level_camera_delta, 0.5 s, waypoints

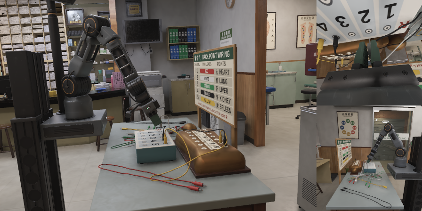R -21 259 1100, 43 90 5, -12 0 99, 11. Base. Camera 390, -1 16 99, 100 6 0

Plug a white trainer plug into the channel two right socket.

R501509501499499501489 B500500500
